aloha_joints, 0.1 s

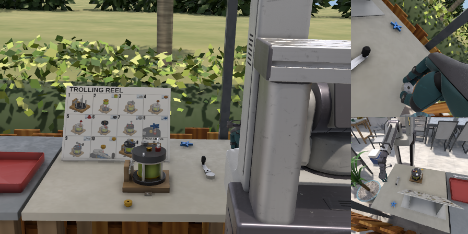R joints -8 73 63 5 -36 -8, 668 114 57, 0 -1 -100, 97 23 0, 17, tips 15 30 122, 23 60 122, 6 63 123, -8 29 65, -17 31 56. Torso joints 697. Base. Camera -757 324 621, 96 2 -29, 3 -100 3
[-0.143, 1.272, 0.063, 0.087, -0.631, -0.147, 0.18, 0.015, 0.030, 0.122, 0.023, 0.060, 0.122, 0.006, 0.063, 0.123, -0.008, 0.029, 0.065, -0.017, 0.031, 0.056, 0.697, 0.000, 0.000, 0.000]

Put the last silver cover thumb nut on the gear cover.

[-0.154, 1.283, 0.053, 0.178, -0.608, -0.293, 0.02, 0.016, 0.042, 0.118, 0.022, 0.055, 0.121, 0.006, 0.056, 0.120, -0.009, 0.029, 0.063, -0.017, 0.031, 0.058, 0.697, 0.000, 0.000, 0.000]
